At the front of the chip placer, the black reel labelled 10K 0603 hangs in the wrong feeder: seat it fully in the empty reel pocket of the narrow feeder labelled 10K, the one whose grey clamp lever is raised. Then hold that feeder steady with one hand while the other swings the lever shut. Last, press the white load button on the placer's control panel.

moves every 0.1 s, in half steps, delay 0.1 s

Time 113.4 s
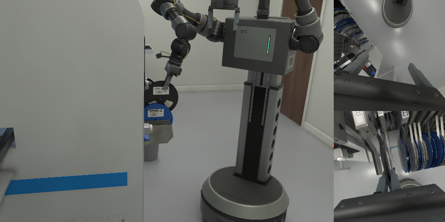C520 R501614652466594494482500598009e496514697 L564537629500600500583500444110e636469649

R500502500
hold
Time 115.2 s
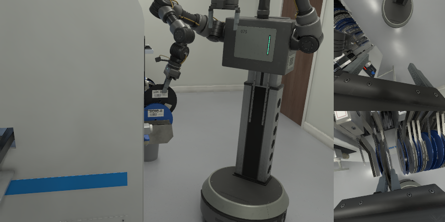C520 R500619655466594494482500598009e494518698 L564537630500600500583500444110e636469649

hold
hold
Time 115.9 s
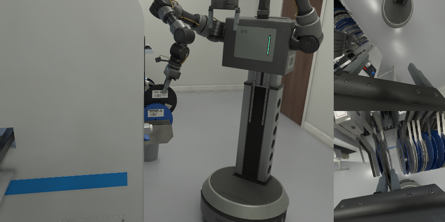C520 R500619655466594494482500598009e494518698 L564537629500600500583500444110e636469649

R498492499
hold
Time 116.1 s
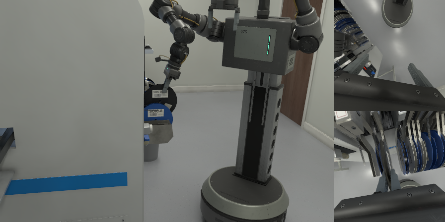C520 R499618655466594494482500598009e494517698 L564537629500600500583500444110e636469649

R501498498
R503506500
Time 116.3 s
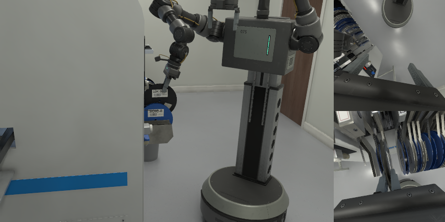C520 R499618655466594494482500598009e494517698 L563537629500600500583500444110e636469649

R500510500
R500510500
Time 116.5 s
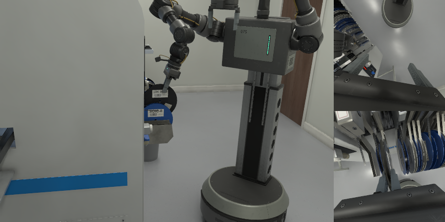C520 R500619654466594494482500598009e494517698 L564537629500600500583500444110e636469649

R500506500
hold
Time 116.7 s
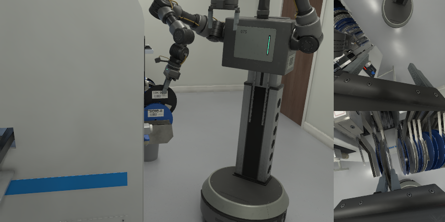C520 R499620654466594494482500598009e494518698 L563537629500600500583500444110e636469649

R500500500
hold
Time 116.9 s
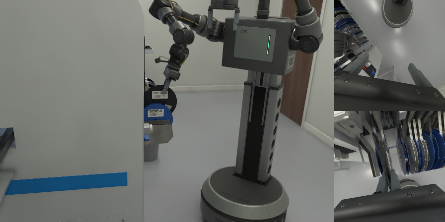C520 R499620654466594494482500598009e494518698 L564537629500600500583500444110e636469649

hold
hold
R500506500
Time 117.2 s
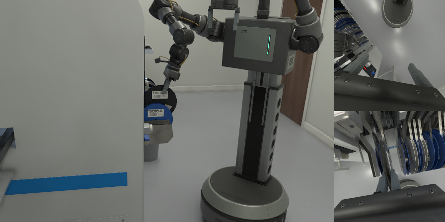C520 R499620654466594494482500598009e494519698 L564537629500600500583500444110e636469649

R497514500
R493528500
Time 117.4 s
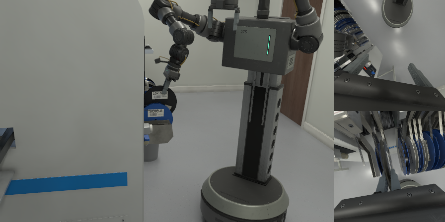C520 R499621654466594494482500598009e494519698 L564537629500600500583500444110e636469649

R490540497
R487548498e485548496
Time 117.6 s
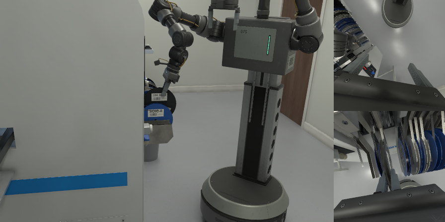C520 R498625654466594494482500598009e493523697 L564537629500600500583500444110e636469649

R485550496e482558501
R484550498
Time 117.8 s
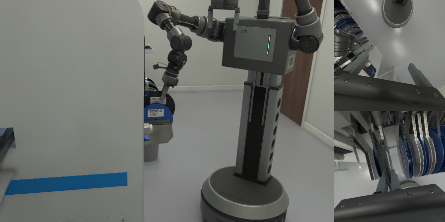C520 R497630654466594494482500598009e491528697 L564537629500600500583500444110e636469649

R484546498
R487538498
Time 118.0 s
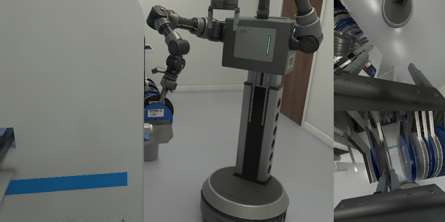C520 R495634654467594494482500598009e490531697 L563537629500600500583500444110e636469649

R491532498
R494524498
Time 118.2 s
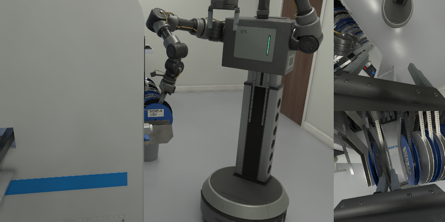C520 R494638653466594494482500598009e490534696 L564537629500600500583500444110e636469649

R498516499e494522505
R500510500e494522505
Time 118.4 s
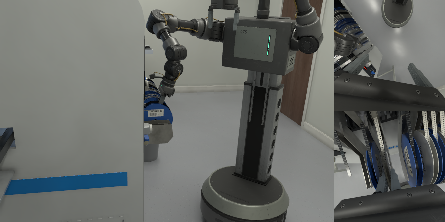C520 R493640653466594494482500598009e489537696 L564537629500600500583500444110e636469649

Re495520504
hold
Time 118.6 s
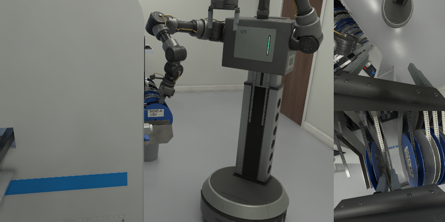C520 R493641653466594494482500598009e489540697 L564537629500600500583500444110e636469649

hold
hold
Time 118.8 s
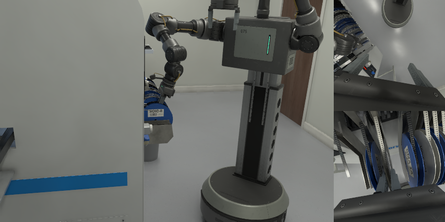C520 R493641653466594494482500598009e488540697 L564537629500600500583500444110e636468648

hold
R500500500500500500500
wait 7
R500500500500500500508
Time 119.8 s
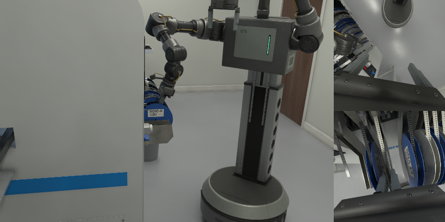C520 R493641653466594494482500598009e489540697 L564537629500600500583500444110e636468648

hold
hold
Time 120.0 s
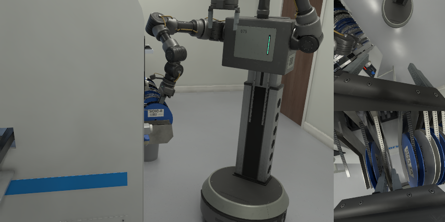C520 R493641653466594494482500598017e489540697 L564537629500600500583500444110e636468648

hold
R502498501 L500504500500498500460
R504490501 L497518500500492503460
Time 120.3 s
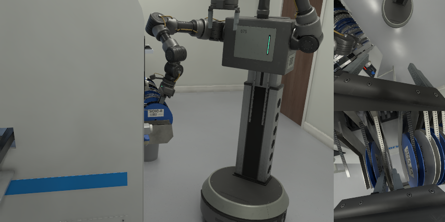C520 R493641653466594494482500598017e489540697 L564537629500600500583500444110e636468648

R508478503 L494538498499484504460
R509456504501500498500 L488570496501472506460
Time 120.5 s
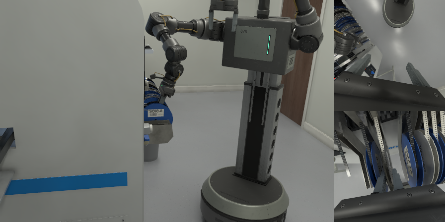C520 R494640653466594494482500598017e489540697 L563539629499600500584501446092e636469648

R504436505501500496505 L483596492501462508460
R486420505500500493500 L478614493502454511460
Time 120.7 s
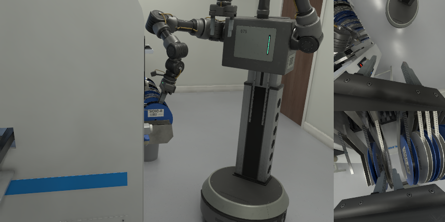C520 R495633654467594494482500598017e488535699 L561549629496600500591503459056e634471641

R466412509502500491500 L478618493500450513464
R444412508503500490500 L475618496502450514500
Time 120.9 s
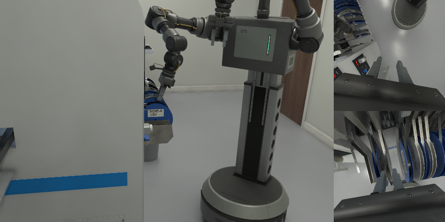C520 R492624655470595494482500598022e487529705 L559562628492600499597507475027e631475635

R425418506503500490500e491454558 L474618498502448517500
R411430495502500491500e496466542 L472618501506446519500
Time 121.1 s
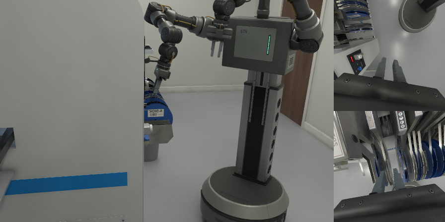C520 R485616655473596495482500598022e486525711 L556573628487599498599513493020e628481629

R401438488500500493500e501474526 L472620501507444520500
R395444483501500496500 L470620503509444522500
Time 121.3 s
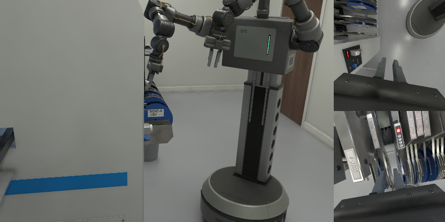C520 R475610654476597495482500598022e486522714 L553585628481598497597519512020e624487623

R392448484 L469618504510444523500
R392456481499500504500 L466616509512444524500e458600443
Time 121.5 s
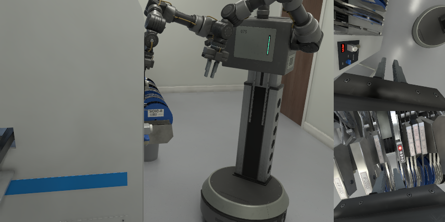C520 R467606653477597496482500598022e486521714 L551594628476597497593524527020e622491620

R390462477499500512500 L463616512516440525500
R387470470497500520500 L464616515518440526500
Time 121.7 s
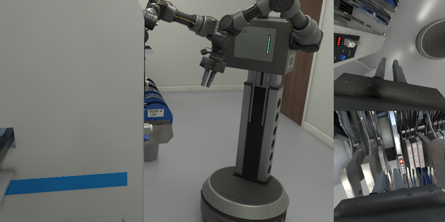C520 R456601651476597495482500598022e487520712 L548606629469595495584530545020e618500615

R386478469495500526500 L462614517520440530500e464632458
R386480469495500529500 L459614521523438533500e469644461
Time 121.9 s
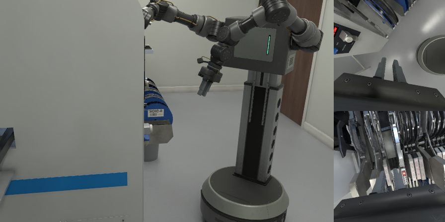C520 R442598647467594493482500598022e489521706 L543620631459591494565534568020e612519609

R387482470495500529500 L456610525527438533500
R391480468495500529500e510540450 L451608531532438534500e481656486
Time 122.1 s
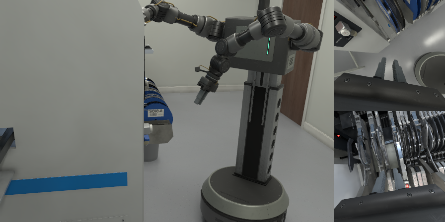C520 R433597645461592493482500598022e489522704 L540629633453588493551533579020e611526606

R401484472494500528500e507550450 L451604535535438537500e497670488
R423488479496500522500e509546454 L449600541538440539500
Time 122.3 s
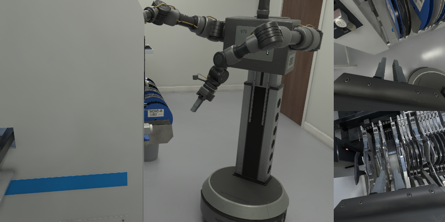C520 R423594642453588491482500598022e491525699 L535639636445583492529528591020e609540605

R449492484498500516500e511532466 L446594545539444542500
R477496490 L444588551533454543500e515664529
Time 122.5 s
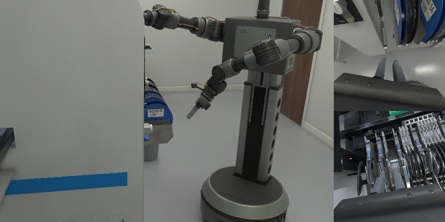C520 R415593640447584490482500598022e492530694 L530649640436576490506518598020e608558604

L443584555526466542500e518662546
R500500500 L444578558514480541500e515646566
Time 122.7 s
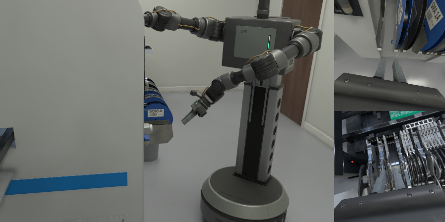C520 R414593640445583490482500598022e493532692 L524658646428568488489506599020e609573607

L445566559504490538500e506622582
L458546546497496530500e505592576
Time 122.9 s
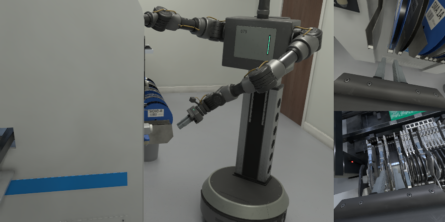C520 R414593640445583490482500598022e493532692 L519666651420559486482500598020e611589613

L471528531496500522500e504562558
L485512514e504532531
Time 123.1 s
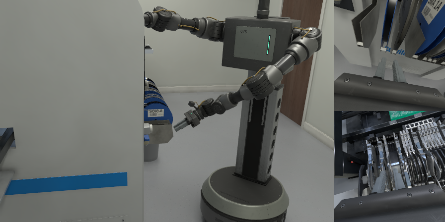C520 R413593640445583490482500598022e493532692 L515670656416551484481499598020e611599621

Le502510511
hold
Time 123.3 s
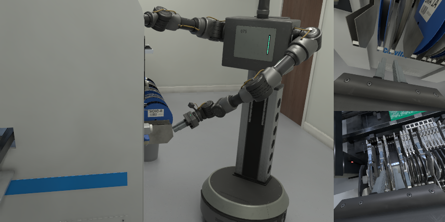C520 R414593640445583490482500598022e493532692 L514671657414548484481499598020e612602625

hold
hold
R497504500 L494498501
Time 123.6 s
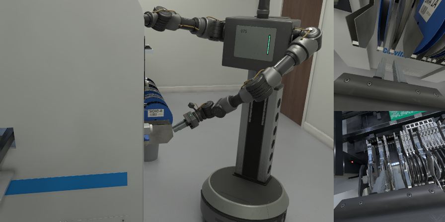C520 R414593640445583490482500598022e493532692 L514671657414548484482499598020e612602625

R494510498 L490498500e502508504
R487520498 L482498497e503514510
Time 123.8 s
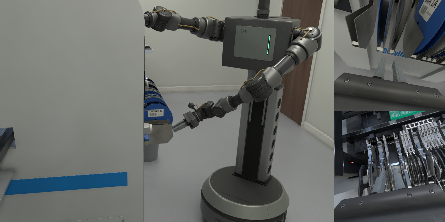C520 R413593640445583490482500598022e493532692 L513671657414548484482500598020e612602626

R482528497 L476500495e502514514
R480532497 L472498494e498510519
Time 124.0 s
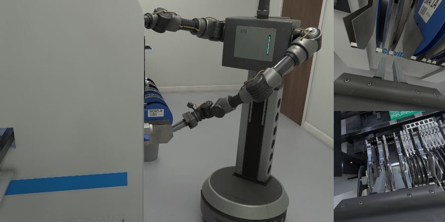C520 R412595639445583490482500598022e494535690 L512671657414548484482500598020e612604626

R481530496 L474498498e496510519
R485522496 L478496496e498508516
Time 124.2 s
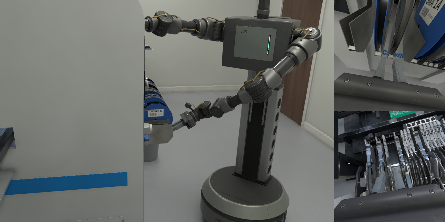C520 R410598639445583490482500598022e495539686 L509671656414548484482500598020e612605628

R491514496 L486498499e500508513
hold
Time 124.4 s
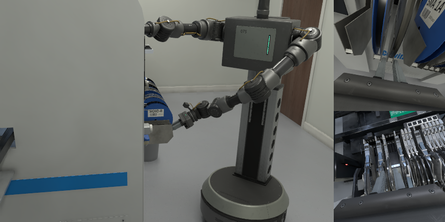C520 R408601639445583490482500598022e498545681 L506671656414548484482500598020e612606630

hold
hold
